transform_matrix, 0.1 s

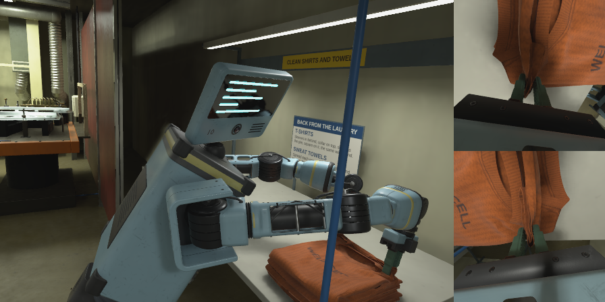R 641 -229 890, -25 -6 -97, 94 23 -25, 17. L 597 -12 891, -25 -6 -97, -96 -12 26, 18. Base. Camera -80 -925 1404, 26 95 -20, 97 -25 6
right matrix: -0.237 0.940 -0.246 0.641 0.971 0.230 -0.060 -0.229 0.000 -0.253 -0.967 0.890; gripper: 0.017
left matrix: 0.128 -0.960 -0.251 0.597 -0.991 -0.117 -0.060 -0.012 0.028 0.256 -0.966 0.891; gripper: 0.018
base: 0.000 0.000 0.000

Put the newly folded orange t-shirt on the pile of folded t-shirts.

right matrix: -0.237 0.942 -0.239 0.643 0.971 0.231 -0.055 -0.229 0.003 -0.245 -0.970 0.891; gripper: 0.022
left matrix: 0.128 -0.963 -0.236 0.598 -0.992 -0.119 -0.051 -0.011 0.021 0.241 -0.970 0.892; gripper: 0.023
